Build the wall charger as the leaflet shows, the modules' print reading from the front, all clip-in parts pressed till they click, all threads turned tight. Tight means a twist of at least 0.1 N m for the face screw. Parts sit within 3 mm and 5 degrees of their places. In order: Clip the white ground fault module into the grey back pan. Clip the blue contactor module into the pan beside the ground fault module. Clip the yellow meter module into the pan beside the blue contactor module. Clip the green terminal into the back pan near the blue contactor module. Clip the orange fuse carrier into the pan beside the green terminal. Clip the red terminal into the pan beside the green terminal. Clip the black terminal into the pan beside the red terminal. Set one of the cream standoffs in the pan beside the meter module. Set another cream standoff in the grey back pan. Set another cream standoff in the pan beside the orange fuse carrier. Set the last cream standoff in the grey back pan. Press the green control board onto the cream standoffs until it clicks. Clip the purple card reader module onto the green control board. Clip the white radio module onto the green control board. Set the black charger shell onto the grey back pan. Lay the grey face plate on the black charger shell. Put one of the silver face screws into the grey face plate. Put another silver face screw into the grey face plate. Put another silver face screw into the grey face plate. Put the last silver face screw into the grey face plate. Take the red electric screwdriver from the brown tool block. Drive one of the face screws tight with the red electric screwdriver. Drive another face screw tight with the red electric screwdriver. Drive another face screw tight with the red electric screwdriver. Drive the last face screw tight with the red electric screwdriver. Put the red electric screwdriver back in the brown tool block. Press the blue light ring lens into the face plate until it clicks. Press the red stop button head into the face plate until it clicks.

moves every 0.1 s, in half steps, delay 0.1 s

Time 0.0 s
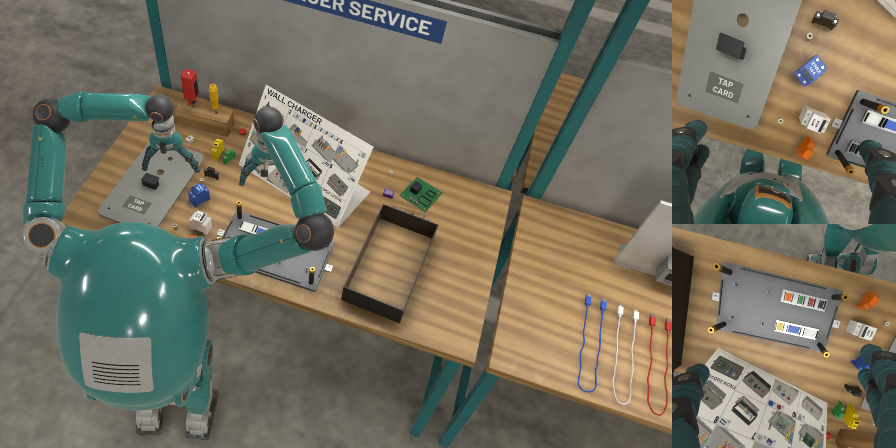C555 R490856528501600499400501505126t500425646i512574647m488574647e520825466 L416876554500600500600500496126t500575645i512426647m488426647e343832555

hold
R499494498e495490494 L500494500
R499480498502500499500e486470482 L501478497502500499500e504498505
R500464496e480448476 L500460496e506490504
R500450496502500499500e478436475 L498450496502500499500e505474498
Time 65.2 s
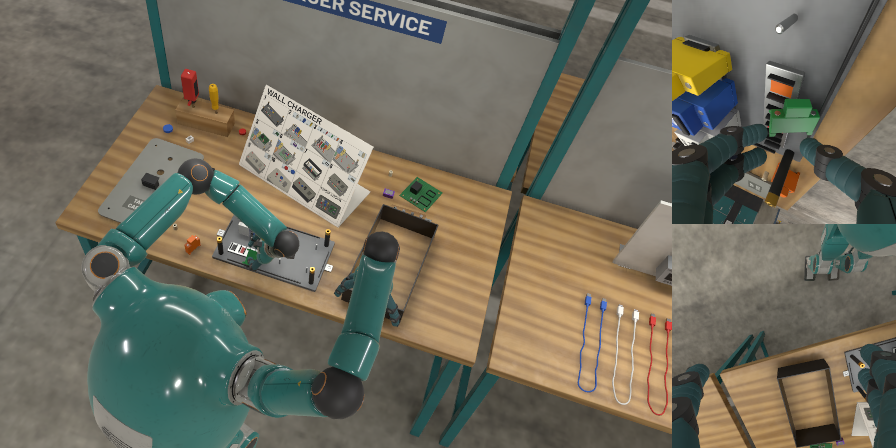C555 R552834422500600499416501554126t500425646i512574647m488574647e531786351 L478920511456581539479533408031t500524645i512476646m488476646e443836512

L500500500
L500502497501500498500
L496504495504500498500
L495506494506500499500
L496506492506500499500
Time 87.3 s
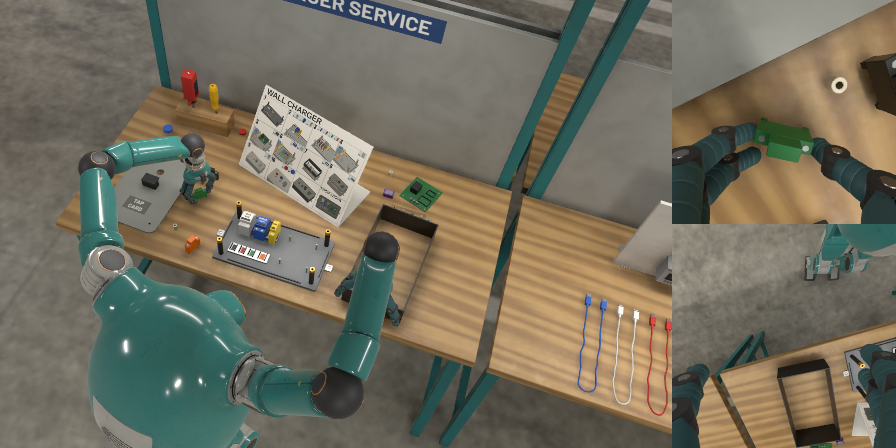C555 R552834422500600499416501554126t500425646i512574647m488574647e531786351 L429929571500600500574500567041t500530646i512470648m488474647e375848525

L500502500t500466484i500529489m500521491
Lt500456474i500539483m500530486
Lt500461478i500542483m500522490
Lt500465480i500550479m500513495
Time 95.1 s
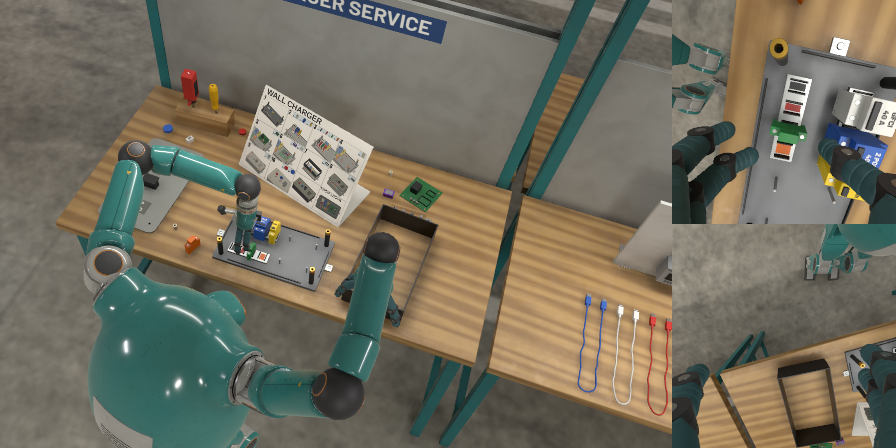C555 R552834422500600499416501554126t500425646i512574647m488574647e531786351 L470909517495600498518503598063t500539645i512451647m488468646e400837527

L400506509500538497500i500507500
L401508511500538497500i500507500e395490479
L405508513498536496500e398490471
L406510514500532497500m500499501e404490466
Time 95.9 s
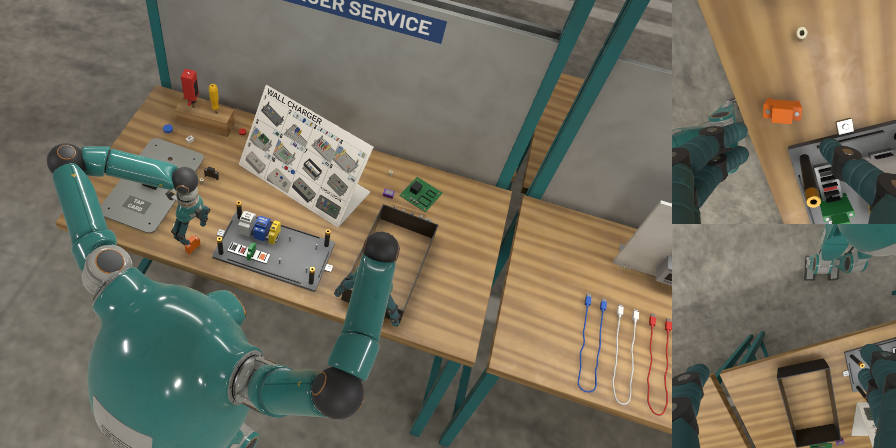C555 R552834422500600499416501554126t500425646i512574647m488574647e531786351 L431911522500600499561501579062t500540645i512461646m488461647e360834517

L499516504
hold
hold
L500500500
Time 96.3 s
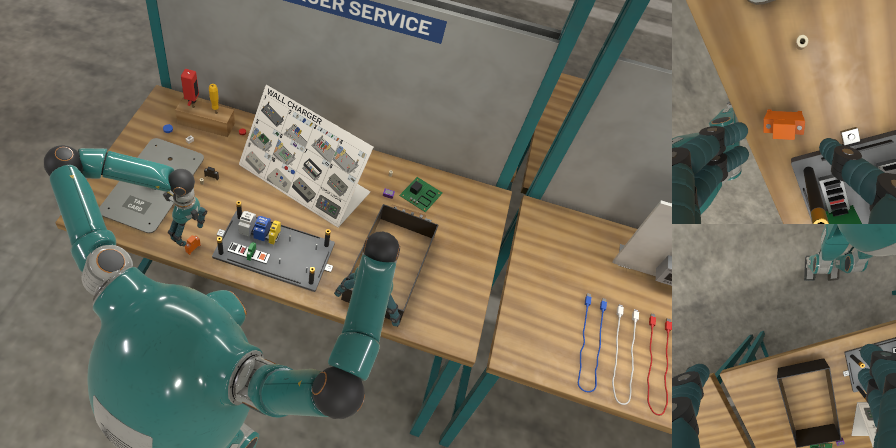C555 R552834422500600499416501554126t500425646i512574647m488574647e531786351 L430915523500600498562501578062t500540645i512461647m488461647e359835517

L500504500
L500516500
L500530500503500500500
L500544500
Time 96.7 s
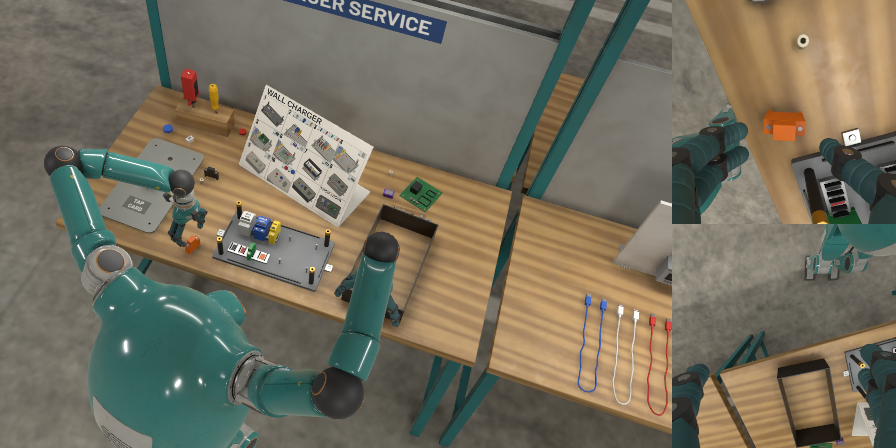C555 R552834422500600499416501554126t500425646i512574647m488574647e531786351 L429916523500600499562501578062t500540645i512461647m488461647e359836517

L501552498
L501542498
L500528500
L499512502
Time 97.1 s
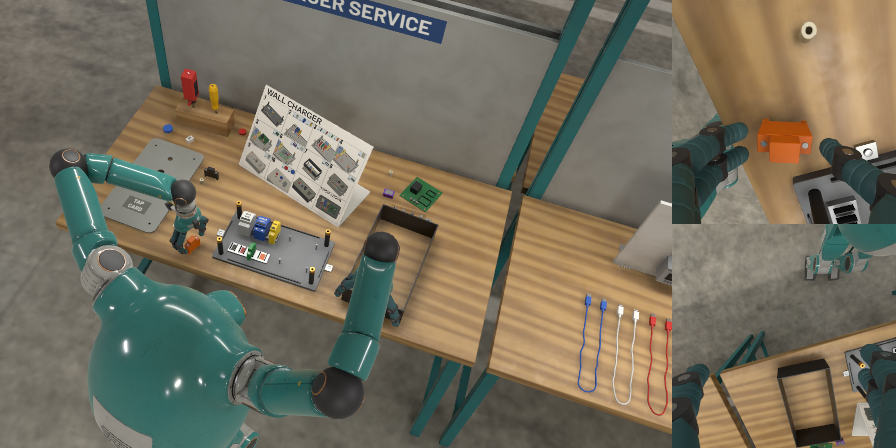C555 R552834422500600499416501554126t500425646i512574647m488574647e531786351 L430926523500600500562501578062t500540645i512461647m488461647e361840519

L500504500
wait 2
Lt500496500i500504500m500504500
Lt500488500i500512500m500512500
Lt500488500i500512500m500512500
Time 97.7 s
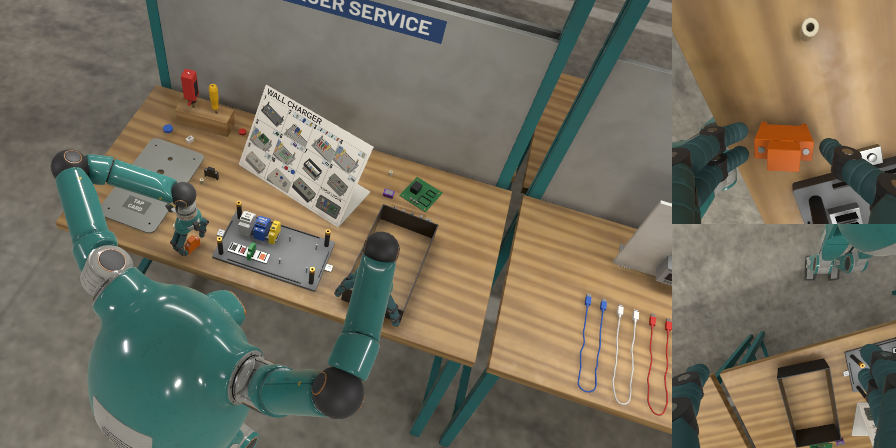C555 R552834422500600499416501554126t500425646i512574647m488574647e531786351 L430928523500600500562500578061t500539646i512462647m488462647e361841519

Lt500489500i500511500m500511500
Lt500488497i500509498m500509498
Lt500470488i500522493m500522492
Lt500457476i500534486m500534485
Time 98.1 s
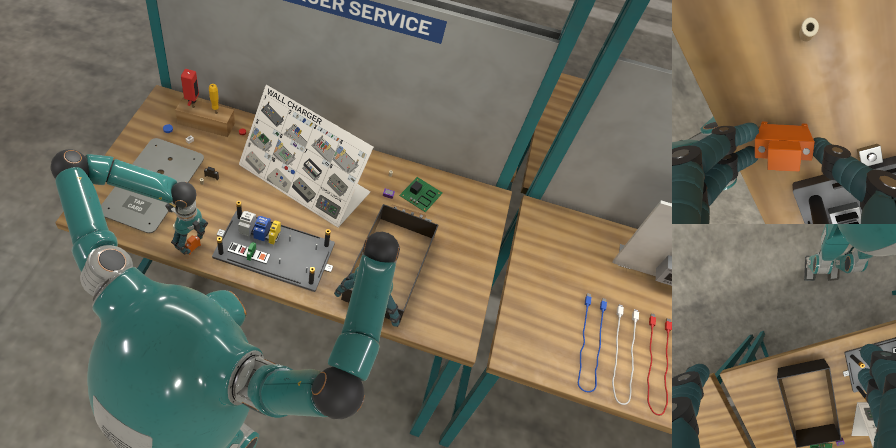C555 R552834422500600499416501554126t500425646i512574647m488574647e531786351 L430928523500600500562500578044t500531646i512470647m488471647e361841519

Lt500457476i500534486
Lt500456475i500537484m500536484
Lt500461478i500544481m500521492
L500498500t500467484i500544482m500511497
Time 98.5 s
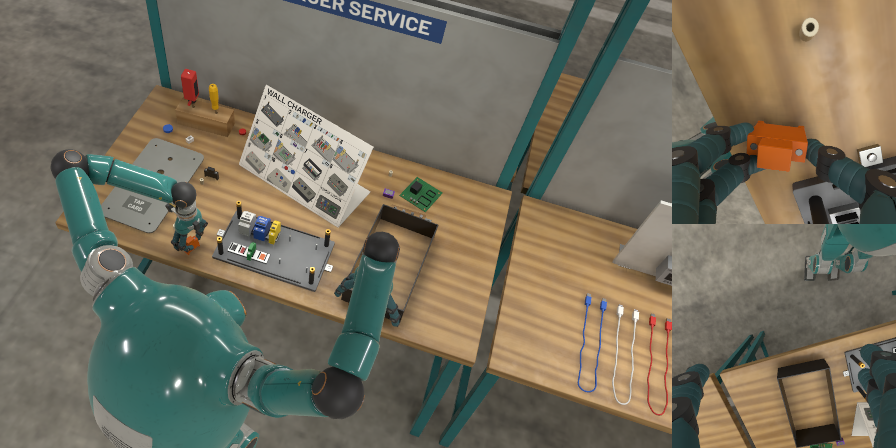C555 R552834422500600499416501554126t500425646i512574647m488574647e531786351 L430928523500600500562500578030t500523643i512466647m488486642e361841519

L500480500500498500500t500473488i500541485m500503500
L500456500t500477492i500537488m500499502
L500428500500496500500t500477492i500536488m500498502
L507406500500492500500t500478492m500498502e494458488
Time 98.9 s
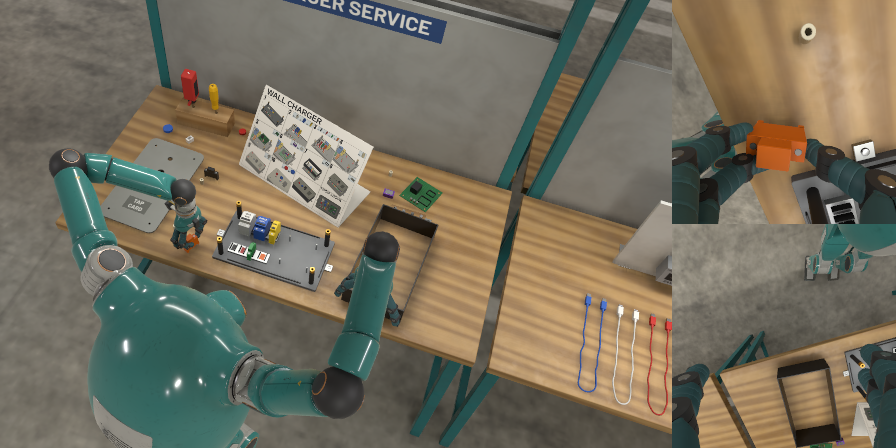C555 R552834422500600499416501554126t500425646i512574647m488574647e531786351 L430923523500600500562500579030t500523643i512466647m488487642e360839518

L530402497500488500500t500479492i500535489m500497501e516458499
L553414491500486500500i500532490
L580442488500486500500t500478492i500533490m500498501
L598470487499486502500t500477491i500537488m500499501
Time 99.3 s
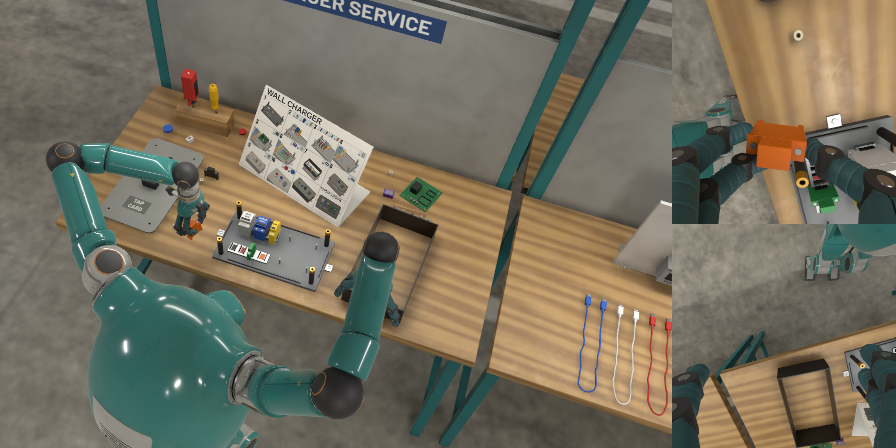C555 R552834422500600499416501554126t500425646i512574647m488574647e531786351 L436903522500600500555500584031t500524644i512466647m488486643e363831518

L608488484499484502500t500476490i500537487m500500501
L610498483500484500500t500477490m500499501
L610504483501484498500t500482494i500530491m500495502e612504516
L606510485501484498500t500486496i500526493m500491503
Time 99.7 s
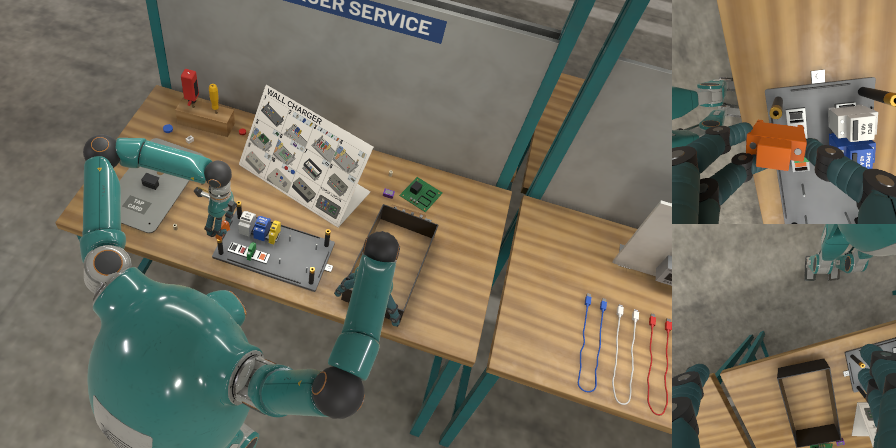C555 R552834422500600499416501554126t500425646i512574647m488574647e531786351 L459899519500600500545500589030t500523644i512465647m488486643e386832525

L596532485501486498500t500485495i500529491m500492503
L583558488500488500500t500487496m500491503
L555574492498490499500t500485494i500531490m500493502
L527576497500492497500t500483494m500494502
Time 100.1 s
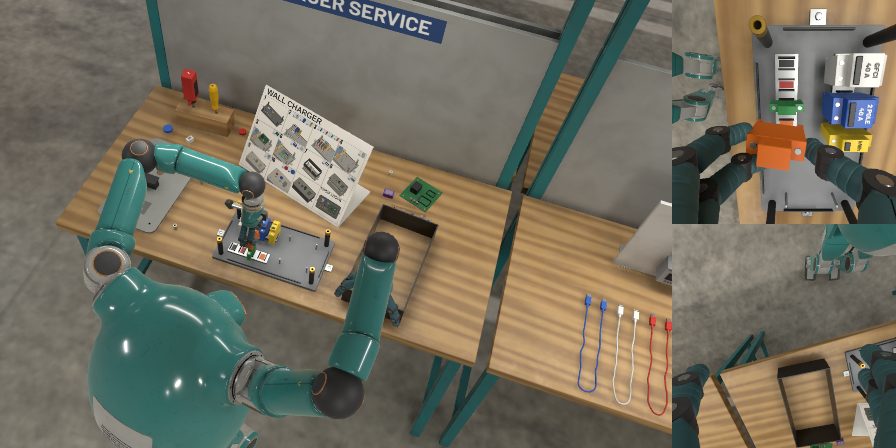C555 R552834422500600499416501554126t500425646i512574647m488574647e531786351 L480906516499600500535500594031t500524644i512465647m488485644e408836526

L508560499t500481493i500533489m500495502
L501540498501498498500i500532490
L500518500t500484494i500528491m500492502
Lt500489496i500522494m500488503
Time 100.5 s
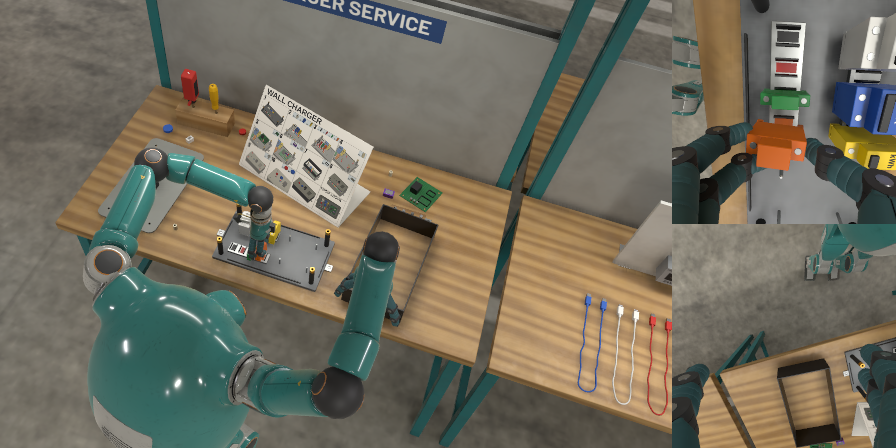C555 R552834422500600499416501554126t500425646i512574647m488574647e531786351 L484919515500600500531500595031t500523644i512465647m488486644e412844526

L500500500t500490497i500523494
Li500528491
Lt500487495i500531490m500495502
L500500503499498502500t500485495m500498501
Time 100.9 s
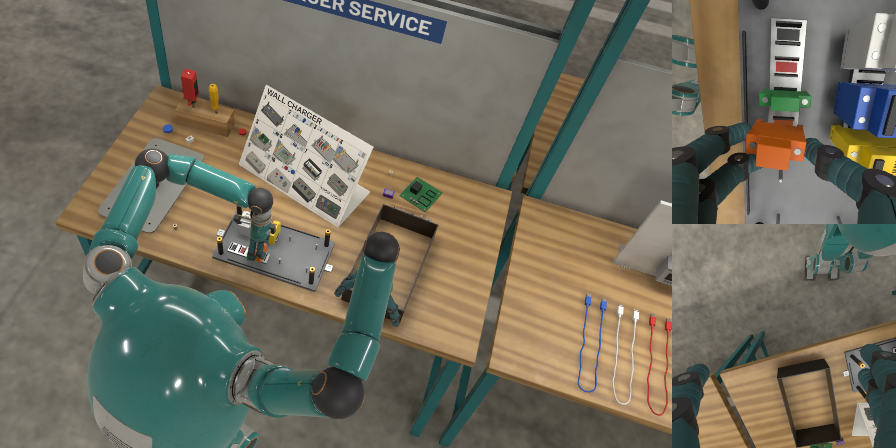C555 R552834422500600499416501554126t500425646i512574647m488574647e531786351 L484920515500600500531500595033t500524644i512465647m488482645e412844526

L502502504498496503500
L502506504498496503500m500497501
L502506504498496503500
L504504505498494503500
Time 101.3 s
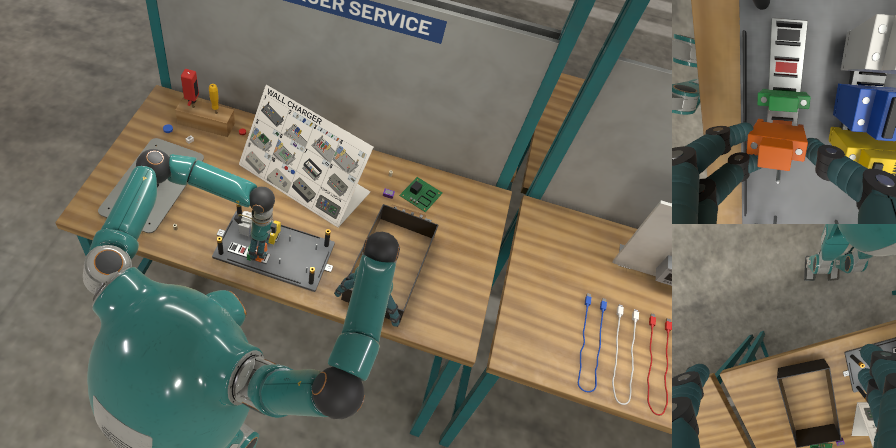C555 R552834422500600499416501554126t500425646i512574647m488574647e531786351 L484920516499600499529501596033t500524644i512466647m488482645e413845526

L504504505498494503500t500485495i500529491m500496502
L500506503498496503500
L500506500498496503500
L500508500
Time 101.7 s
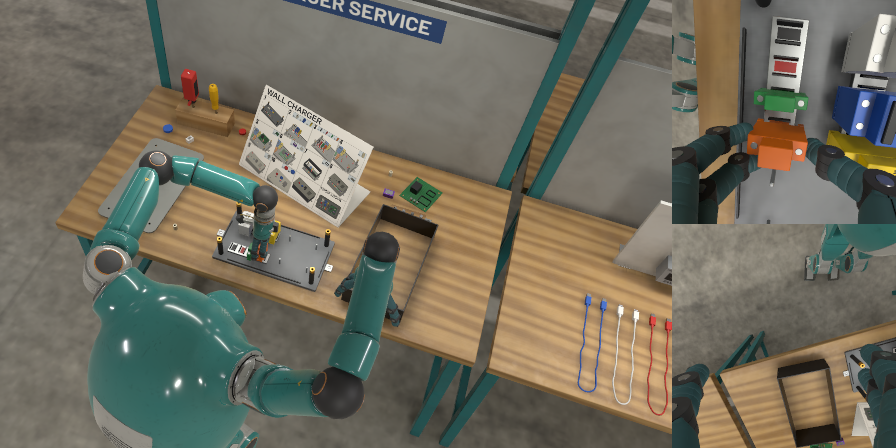C555 R552834422500600499416501554126t500425646i512574647m488574647e531786351 L485922517496600497525504597033t500524644i512466647m488482645e415846526

L500508500
L500510500t500487495i500528491m500494501
L500510500
L499512502
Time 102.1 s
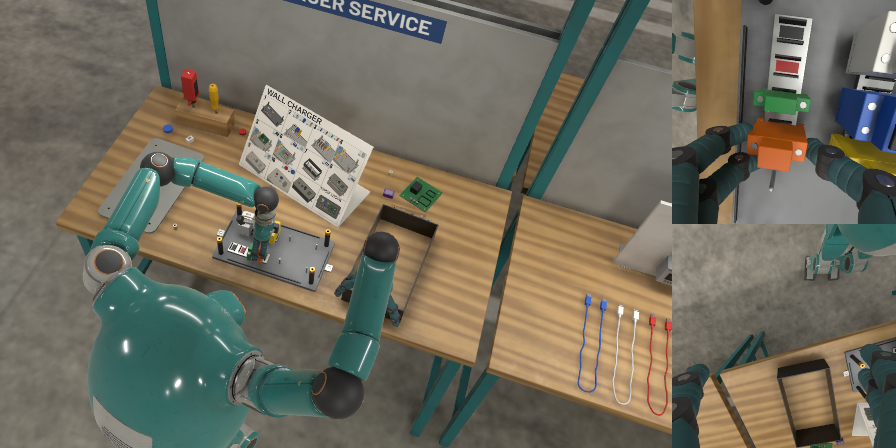C555 R552834422500600499416501554126t500425646i512574647m488574647e531786351 L485923517496600496524505597033t500524644i512466647m488482646e416847526

L499516502t500482494i500531490m500499501
L497520500t500477491i500535488m500504499
L496522502t500474489i500538486m500507498
L493526503t500473489i500539486m500507498
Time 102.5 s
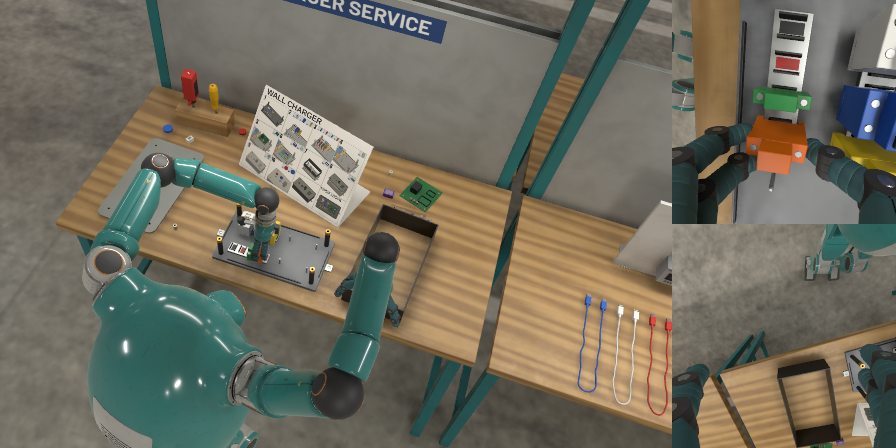C555 R552834422500600499416501554126t500425646i512574647m488574647e531786351 L486924517496600496524504597033t500524644i512466646m488482645e416847525

L493528503t500473488i500532492m500515493
L493532503t500474489m500513494
L492534501
hold
